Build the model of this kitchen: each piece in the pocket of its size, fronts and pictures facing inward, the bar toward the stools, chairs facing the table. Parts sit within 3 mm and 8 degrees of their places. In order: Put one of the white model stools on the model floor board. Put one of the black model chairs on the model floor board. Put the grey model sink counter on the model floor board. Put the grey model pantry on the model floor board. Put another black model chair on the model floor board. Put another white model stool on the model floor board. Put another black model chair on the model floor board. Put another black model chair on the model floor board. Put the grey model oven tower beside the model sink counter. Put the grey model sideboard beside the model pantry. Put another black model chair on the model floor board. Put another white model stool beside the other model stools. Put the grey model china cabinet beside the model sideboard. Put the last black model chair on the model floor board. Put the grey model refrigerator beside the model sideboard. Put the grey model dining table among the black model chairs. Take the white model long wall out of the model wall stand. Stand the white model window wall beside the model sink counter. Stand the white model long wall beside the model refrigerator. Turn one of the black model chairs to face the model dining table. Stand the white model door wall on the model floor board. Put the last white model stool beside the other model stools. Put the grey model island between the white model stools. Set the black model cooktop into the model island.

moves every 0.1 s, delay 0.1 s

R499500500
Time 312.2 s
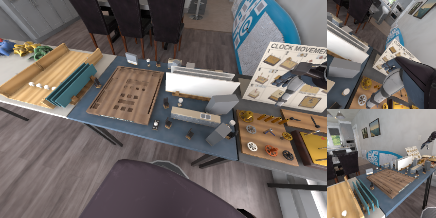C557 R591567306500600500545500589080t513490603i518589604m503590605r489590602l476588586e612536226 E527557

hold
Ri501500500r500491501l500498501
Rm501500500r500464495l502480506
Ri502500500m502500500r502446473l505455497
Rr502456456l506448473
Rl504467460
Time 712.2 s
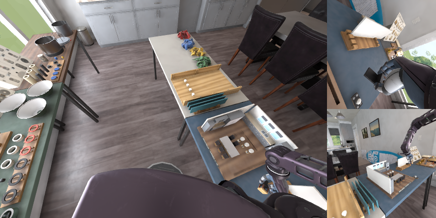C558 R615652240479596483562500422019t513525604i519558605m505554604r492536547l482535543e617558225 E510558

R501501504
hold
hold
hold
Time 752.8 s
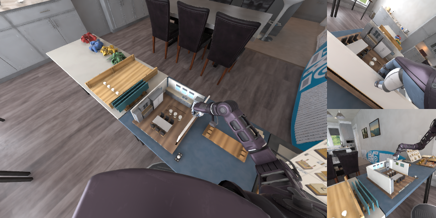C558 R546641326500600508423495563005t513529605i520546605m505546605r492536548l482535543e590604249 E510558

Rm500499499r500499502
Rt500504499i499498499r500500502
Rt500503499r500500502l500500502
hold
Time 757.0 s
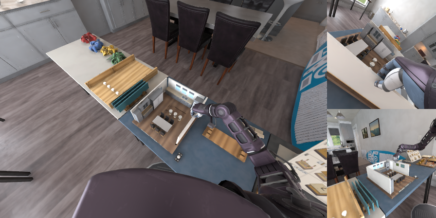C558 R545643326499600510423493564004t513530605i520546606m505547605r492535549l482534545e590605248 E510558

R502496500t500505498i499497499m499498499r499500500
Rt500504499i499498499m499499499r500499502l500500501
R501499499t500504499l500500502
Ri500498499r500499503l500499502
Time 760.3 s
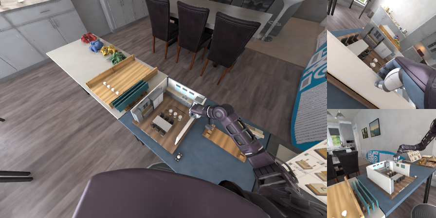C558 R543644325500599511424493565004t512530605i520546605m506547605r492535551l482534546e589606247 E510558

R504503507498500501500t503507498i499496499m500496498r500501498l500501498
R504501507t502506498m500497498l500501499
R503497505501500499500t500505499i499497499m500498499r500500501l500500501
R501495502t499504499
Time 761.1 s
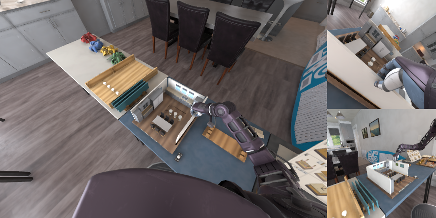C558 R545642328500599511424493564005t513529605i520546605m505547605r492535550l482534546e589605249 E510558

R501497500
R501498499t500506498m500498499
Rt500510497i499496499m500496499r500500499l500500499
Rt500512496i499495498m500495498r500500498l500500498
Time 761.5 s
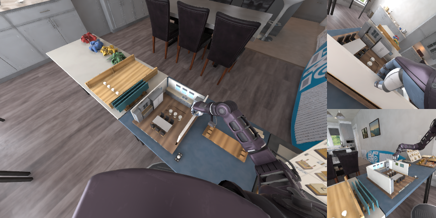C558 R546641328500599511424493564005t513529605i520546605m505547605r492535552l482534547e590604249 E510558

Rt501512496i499494498m500494498
Rt500510497m499495498r500500498l500500498
Rt500509497i499495498m499496498r500500498
Rt500507498i499497499l500501498
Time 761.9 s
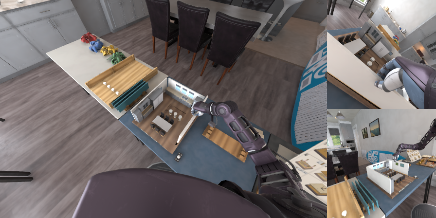C558 R546641328500599511424493564004t513530605i520546605m506547605r492535550l482534545e590604248 E510558

R499501500t500506498m500497498r499501499l500501499
R499502500501500499500m500498499
R499503500r500500501l500500501
R499502500501500499500t500508498m500497499
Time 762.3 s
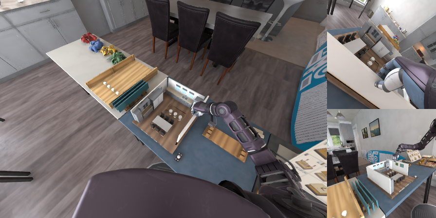C558 R546642328500599512424493564004t513529605i520546605m505547605r491535549l482535544e590605248 E510558

R499503500t501509497i499496498m500496498
R498503500t501510497r500501499l500500499
R497502501500501500500t500508498i499496499
R497500502t500510497i499495499
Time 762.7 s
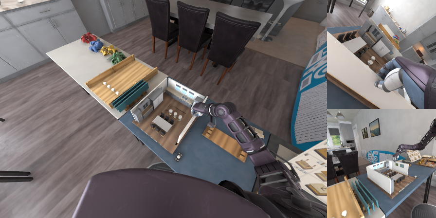C558 R546643328501599513424493564004t513530604i520546605m505547605r492535549l482534545e589605248 E510558

R497500502500502500500t501511496m499495497r500500499
R497500501t501509497m500496498
R499500499500500499500t500507498i499496499
R501499497500498499500t500506499i499497499m500497499
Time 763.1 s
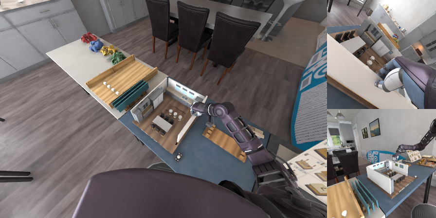C558 R545644329501599512425493566004t513530604i520546606m505547605r492536548l482534544e588606249 E510558

R501499496500497500500t500505499r500500501l501500501
R500500495t500505499i500498499m499498500r500499502l501500502
R496501496t500504499r500499503l501499502
R493501496500501500500m500499499l500499502
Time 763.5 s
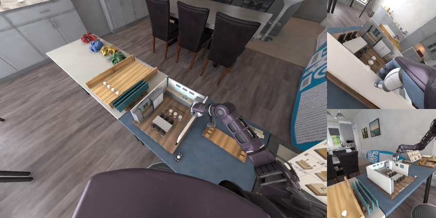C558 R546644327501599512423493564005t512529605i520546606m505547605r492535549l482534544e589605248 E510558

R492500495t500503499i500499499r500500502l500499502
R493499494m500499499r500500502l500500502
R495499496l500500502
Rr500499502
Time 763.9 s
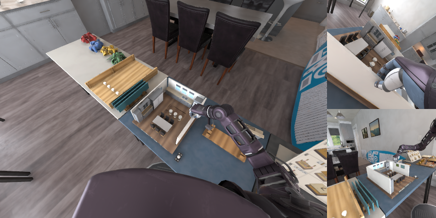C558 R543644325501599512424493565006t512529605i520546605m505547605r492535552l482533547e589606247 E510558

Rt501507498i499497499m500497499r500499500
Rt501509497i499496499r500500498l500500499
Rt501510497m500496498l500500498
R500501501t501509497r500500498
R502502503499500501500t501508498r500500498l501501498
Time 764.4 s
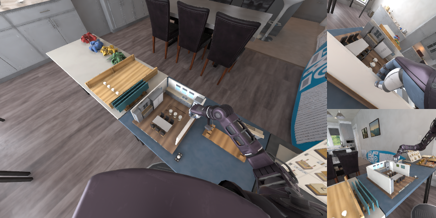C558 R543644325501599512424493564004t512530605i520546605m505547605r492534551l482533547e589606246 E510558

R502502504498500502500t501507498
R502503503r500501499
R502503503499500501500m500497499l500500499
R502503503
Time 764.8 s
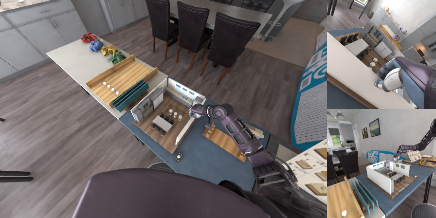C558 R544645326499599511424493564004t513530605i520546605m506547605r492534550l482534545e589606248 E510558

R502503503499501500500
hold
Rt499506498m499497499
hold
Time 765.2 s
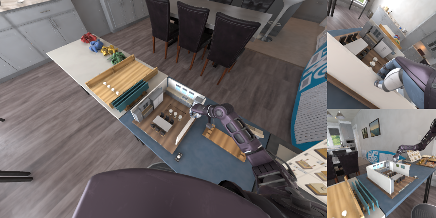C558 R544646327498600509424493565004t514530605i520546605m506547605r492535549l482534545e589606249 E510558

Rt499504499i499497499m499498499
R500502501t500502500i500499500m500499500
Rt500499500i500501500m501501500
Rt500497500i500503500m501503500
R500499500t500495500i500505500m501505500
R499497500t500492500i500510500m500509500r500500502l500499502
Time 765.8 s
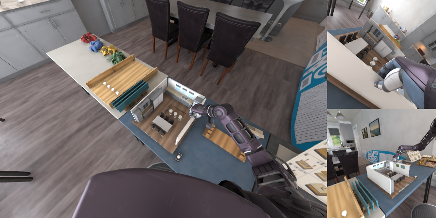C558 R544646327499600509425493565007t514528605i520547606m506548605r492535549l482534545e588606248 E510558

R499495500t499495500i500508500m499507500r500500503l500499503
hold
Rr499500503l500500502
hold
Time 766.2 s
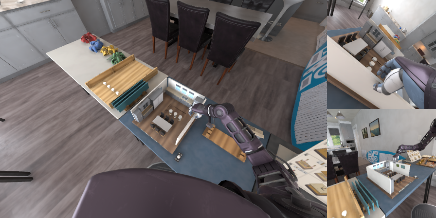C558 R544645327499600509425493565022t513522605i520556605m505557605r492535552l482533547e589606248 E510558

Rl500500501
Rr500500501l500500501
Rl500500501
R499495500t500494500i500507500m500507500
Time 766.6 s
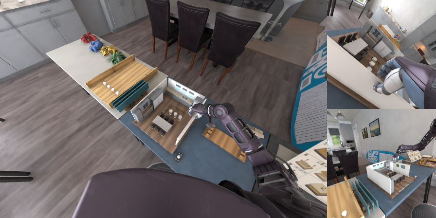C558 R544645327499600509425493565023t513521605i520557605m505557605r491535554l482533549e589606248 E510558

R499488500r500499501l501500501
R502482499
R506478498500502500500
R519482496499506500500
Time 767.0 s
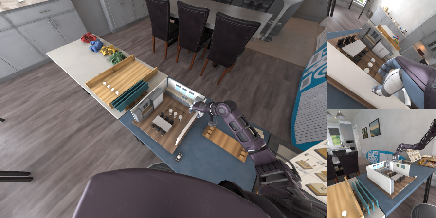C558 R545639327499600509425493565035t513516605i520563606m505564605r491534555l482533550e590604249 E510558

R537491494499511500500
R550502490499514500500
R556509487498516500500
R558513485498517500500e515488470
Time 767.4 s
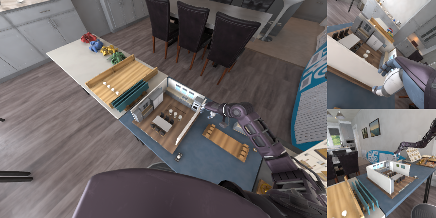C558 R562637324500600508437494577035t513516605i520564606m505564605r491534555l482533550e597599242 E510558

R558514484499517500500
R558514482499517499500
R556514480498516499500
R555514479498516500500
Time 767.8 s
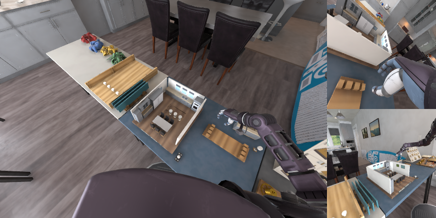C558 R588643316501600506458496591035t513516605i520564606m505564605r491534555l482533550e603593230 E510558

R555514477499516500500
R555514475499517500500
R554514473498517500500
R553514471498516500500
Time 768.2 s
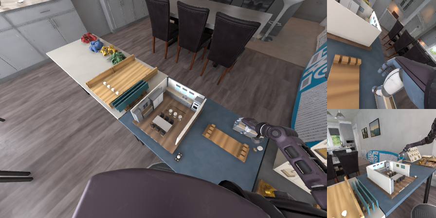C558 R611649306501600503481497598035t513516605i520564606m505564605r491534555l482533550e606587221 E510558

R551513470499516500500
R550515468499516500500
R548516468498515501500
R540518472499513501500
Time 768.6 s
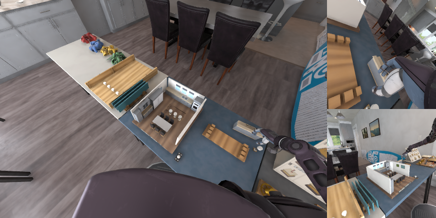C558 R634655293501600501505499600035t513516605i520564606m505564605r491534555l482533550e607585215 E510558

R526519479499509500500
R514515488499505499500
R505507496
hold
